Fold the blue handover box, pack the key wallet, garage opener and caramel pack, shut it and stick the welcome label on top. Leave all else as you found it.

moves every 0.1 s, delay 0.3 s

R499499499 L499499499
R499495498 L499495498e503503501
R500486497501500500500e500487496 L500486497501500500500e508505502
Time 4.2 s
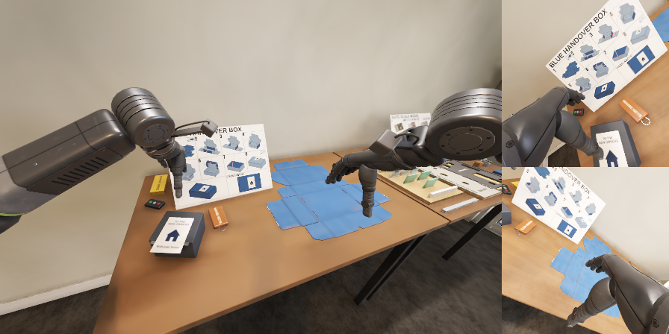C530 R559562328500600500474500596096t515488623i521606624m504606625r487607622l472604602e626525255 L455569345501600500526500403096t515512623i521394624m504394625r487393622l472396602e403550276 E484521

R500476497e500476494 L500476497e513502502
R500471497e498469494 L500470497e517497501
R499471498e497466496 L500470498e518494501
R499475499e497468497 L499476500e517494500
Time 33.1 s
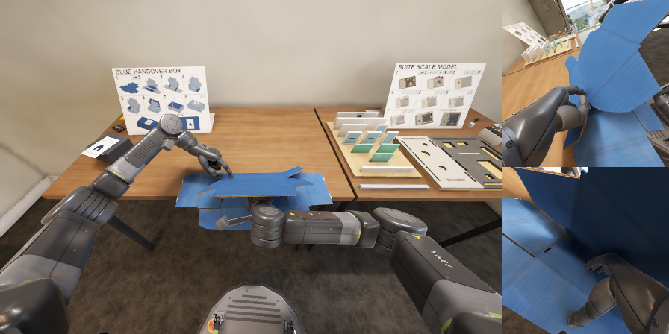C548 R500632325497597525490475596096t516489622i521599626m504604625r487607622l472604602e583601288 L465622348510594466401506487000t533422595i529390621m506460564r490463559l478463555e404589296 E504543

Ri500493501
hold
Rm501474501
Rt502504501i500492502
Rm501475501
Li498516504
Ri500493501
Rm501476501
Ri500494501
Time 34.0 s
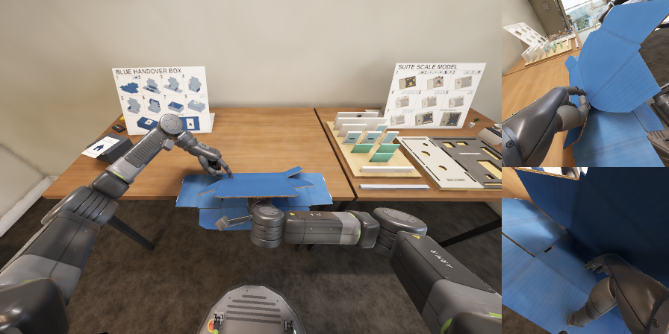C548 R500632325497597525490475596096t516489622i521599626m504604625r487607622l472604602e583601288 L465622348510594466401506487000t533422595i529390621m506460564r490463559l478463555e404589296 E504543

hold
Ri500493501m500477501
hold
Ri500493502m500477502
Ri500491502m500478502
Ri500492502
Ri500493501
Rm500479501
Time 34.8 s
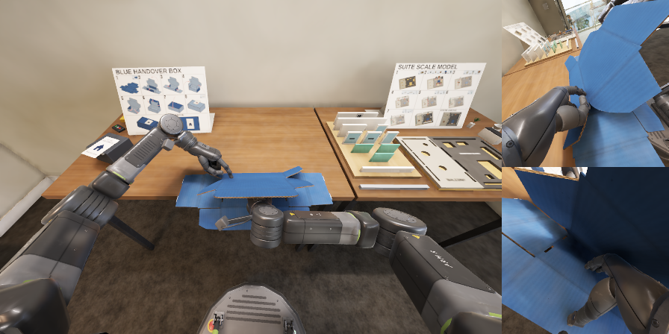C548 R500632325497597525490475596096t516489622i521599626m504605626r487607622l472604602e583601288 L465622348510594466401506487000t533422595i529390621m506460564r490463559l478463555e404589296 E504543

Ri500494501
hold
Rt501504501m501480501
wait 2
Ri500493502
Rm500481502
hold
Ri500493501
Ri500494501
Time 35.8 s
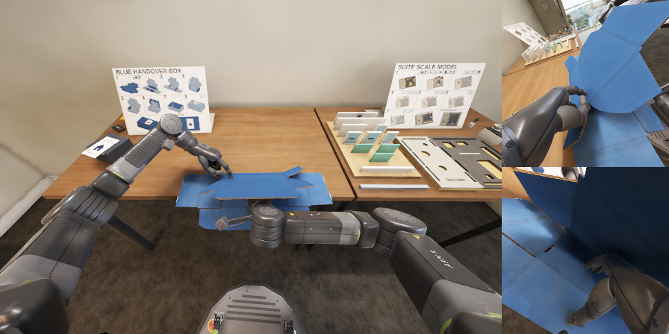C548 R500632325497597525491475596096t515489622i521599626m504605626r487607622l472604602e583601288 L465622348510594466401506487000t533422595i529390621m506460564r490463559l478463555e404589296 E504543

Ri500495501m501481502 Li498516505
Rm501482501
hold
Rt502503501
Ri501495501
Li499515504
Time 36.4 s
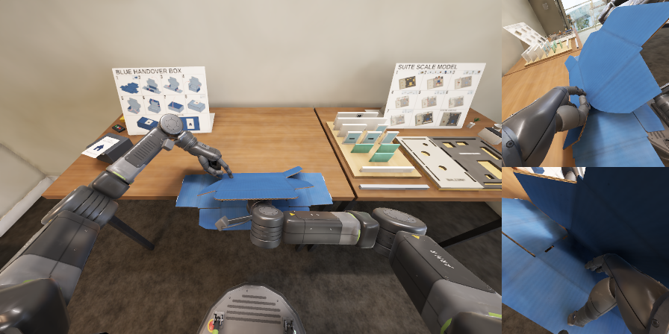C548 R500632325497597524491475596096t515490623i521600626m504606625r487607622l472604602e583601288 L465622348510594467401506487000t533422595i529390622m506460564r490463559l478463555e404589296 E504543

hold
Ri500496501m500483502
hold
Rt502503500i500495501m500483501
hold
Rt502502500
Li499515503
hold
Ri500494501
Ri500493501 Li498516504
Rm500483502 Li498517504
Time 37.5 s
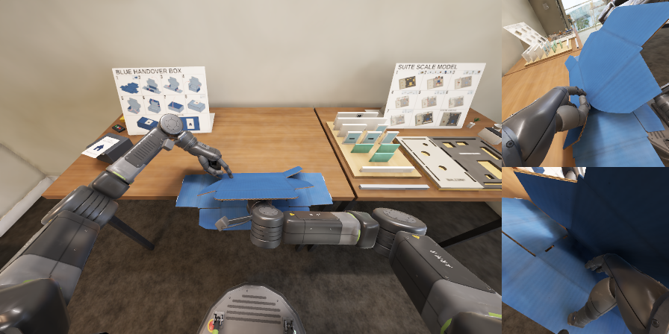C548 R500632325497597524491475596096t515490622i521600626m504606625r487607622l472604602e583601288 L465622348510594467401506487000t533422595i529390621m506460564r490463559l478463555e404589296 E504543

Ri500492502
hold
Ri500491502 Li498517505
Li498518505
Rt503502501
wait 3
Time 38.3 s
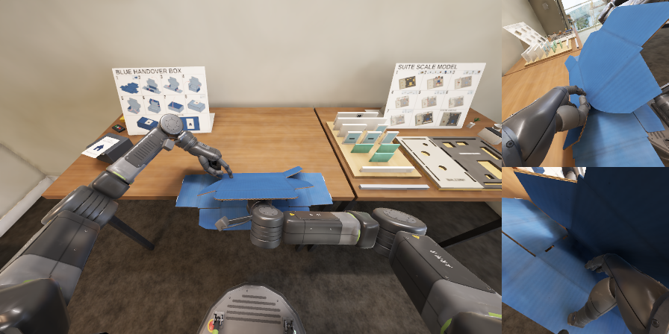C548 R500632325497597524490475596096t515489622i521600626m504606625r487607622l472604602e583601288 L465622348510594467401506487000t533422595i529390621m506460564r490463559l478463555e404589296 E504543

R502512498492501499500 L499502501i499518505
R502511498490501499500 L499491509501503506500
R502510498488500499500m500484503 L495488518506505499500i499518505
R502510498487500498500t503503500 L492491524512506490500i498513503
R502510498487500498500 L491497527515506484500i499506502
R501510499486501498500i500492502e497496504 L493502528514504483500i500502501
R502510499486501499500m500485503 L495505524510502486500i500497500
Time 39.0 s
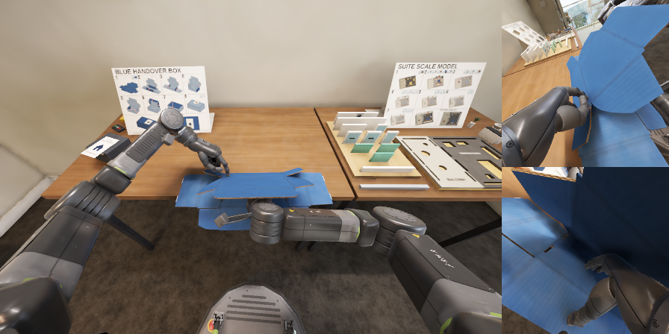C548 R500631325498598518490482598096t517489622i521598626m504605625r487607622l472604602e582600289 L463618353512595473401511492000t533422595i527407626m506460564r490463559l478463555e406587298 E504543

R502510498485500499500i500494501 L498504518506500491500t500500499i501491498
R503510497485500498500t497497501i500496501m500488503 L499503512503498496500i501488497
R502511497485500498500i500498500 L499501509501497499500i501489497
R502512497t497497500i500499500m500489502 L496501506500497500500i501492497
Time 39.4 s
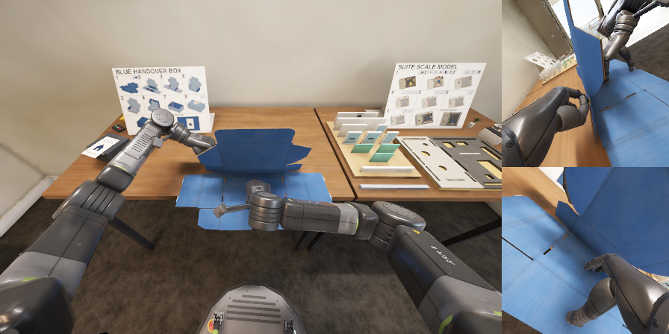C548 R500629325499600509491491599092t519492622i521595627m504603626r487607622l472604602e581597291 L462620363530594486405530498000t533422595i527405626m506460564r490463559l478463555e409588299 E504543

Ri500500499m500490503 L491502505500496501500i501493497
Ri500501500 L484502503500496500500t500501501
R503512495i500500501m500492503 L478502502501496499500
R503501495i500500501 L468502500501494498500
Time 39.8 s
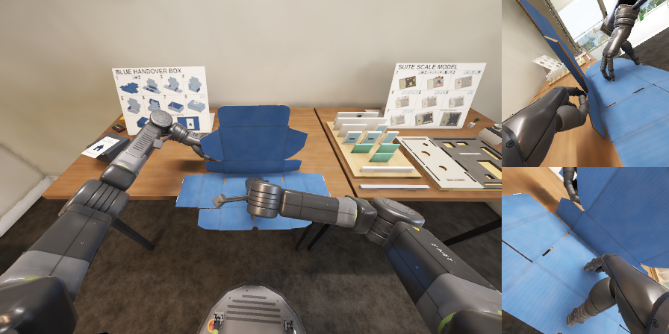C548 R500629326500600502491498600095t516488623i521594627m504603625r487607622l472604602e580596292 L461620366532594487405531495000t533421594i528394623m506460564r490463559l478463555e409587300 E504543

R503488496493498499500i500503499m500492502 L458502499501491498500e474501483
R504479500495490499500i500506498m500492501 L449501497502488497500e467501476
R506475504498481499500i500509497m500501499 L446500491504486496500
R509483506500473499500i500510497m500508498 L456498475508486493500
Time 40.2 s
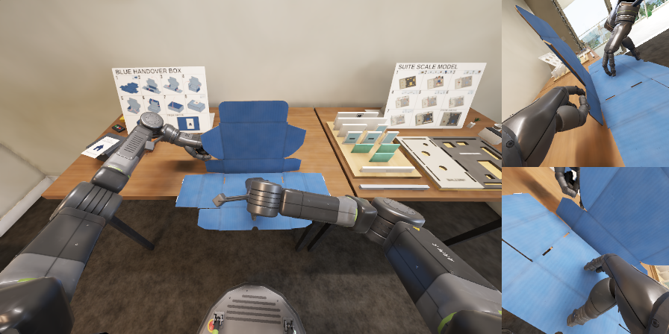C548 R501627324501600498490502599094t515488623i521596627m504599628r487607622l472604602e580595292 L448621366534593491407533487000t533422594i529390621m506460564r490463559l478463555e403588295 E504543

R510490508501468499500m500509498e531481495 L470496460512486491500e450514430
R510494508502469500500e529483493 L484494452514489490500e454507425
R510495507502472500500 L493494453514491490500e463500429
R509497507502474500500 L498495455513492491500
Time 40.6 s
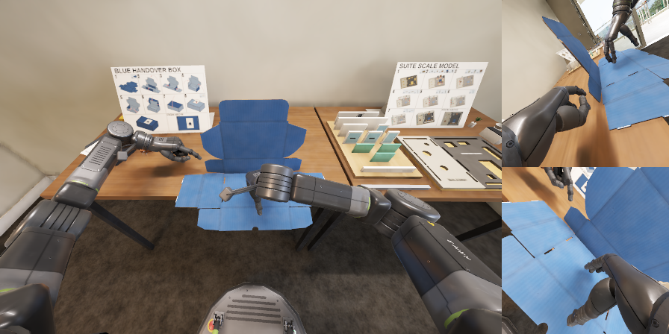C548 R504620326503600498458503591096t515488623i521602625m504603626r487607622l472604602e589588292 L430620359542590508414543473000t533422595i529390621m506460564r490463559l478463555e385592275 E504543

R508497507502475499500 L499495458512492491500
R508496507502476499500 L499495461511493491500
R508496507502477499500 L499496461511494491500e500512445
R509497507502473499500 L499497470508495494500e507517457
